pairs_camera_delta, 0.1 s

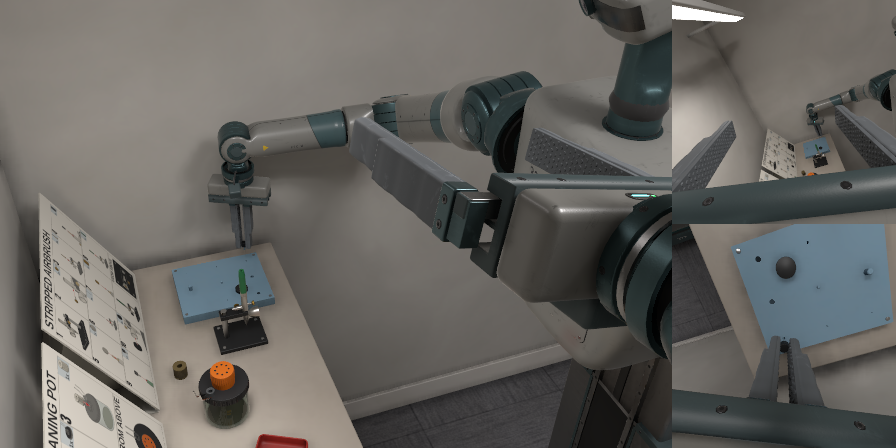R -210 40 1641, -1 81 59, -99 -7 8, 11. L 83 -52 474, -39 -40 83, 91 -1 42, 128. Base. Camera 1078, 0 -81 -59

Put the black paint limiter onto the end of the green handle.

R: position x=+4 y=-17 z=-64 rotation rx=-0.3 ry=-17.7 rz=-13.5 grip=-4 | L: position x=+0 y=+0 z=+0 rotation rx=+0.1 ry=+0.0 rz=+0.0 | base forward=+0 left=+0 turn_left=+0.0
